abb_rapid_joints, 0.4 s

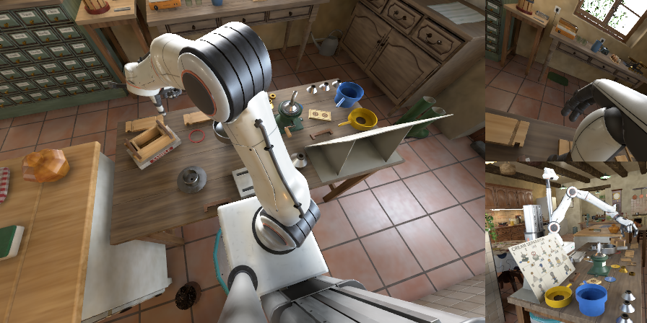R joints -32 26 97 -61 38 80, 694 309 148, 11 12 -99, 96 -29 8, 79, tips 22 16 177, 33 117 178, 9 117 178, -14 57 94, -31 56 85. Torso joints 451. Base. Camera 4 140 739, 46 -13 -88, -27 -96 0
MoveAbsJ [-32.1,25.8,97.0,-61.0,38.0,79.7], vmax, fine, tool0;
g_MoveTo 78.9;
Set_thumb [21.6,16.4,176.9];
Set_index [33.3,116.5,178.2];
Set_middle [8.6,116.6,178.0];
Set_ring [-14.2,57.2,93.6];
Set_little [-30.5,55.6,84.7];
Set_torso [451.0];
Set_base [0.0,0.0,0.0];

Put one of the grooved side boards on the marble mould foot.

MoveAbsJ [-36.8,39.8,77.0,-52.7,42.4,62.6], vmax, fine, tool0;
g_MoveTo 79.4;
Set_thumb [21.7,16.0,176.9];
Set_index [33.3,116.7,178.2];
Set_middle [8.6,117.3,178.0];
Set_ring [-14.2,57.3,93.7];
Set_little [-30.2,55.6,84.7];
